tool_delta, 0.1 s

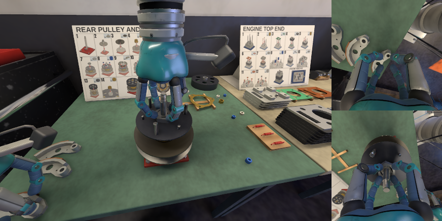R -5 143 184, 0 100 0, -86 0 -51, 27, tips 0 -20 122, 23 0 123, 0 21 122, -23 0 123. L -236 226 46, 1 100 -2, 98 -1 -21, 26, tips 0 19 123, 20 0 123, 0 -20 123, -19 0 123. Base. Head -9 38. Camera 270, 0 62 79, 100 0 0

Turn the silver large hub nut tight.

R499499490500499484505t500494500i502500499m500505501r497500499 L500500500500500500501t500500500i500500500m500500500r500500500 B500500500
